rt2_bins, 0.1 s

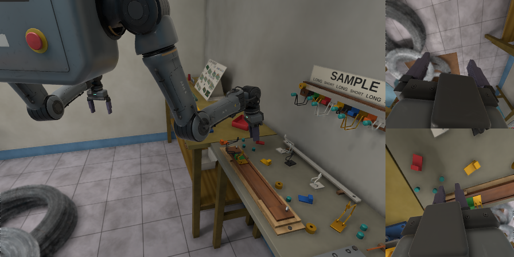R 372 -608 913, -2 -22 -98, -96 -27 8, 26. L 505 239 936, 0 0 -100, 0 -100 0, 94. Base. Camera -493 -440 1387, 88 13 -46, 15 -99 0

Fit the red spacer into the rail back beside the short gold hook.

0 138 124 126 132 127 160 184 128 128 128 128 128 128 0 128 128 128
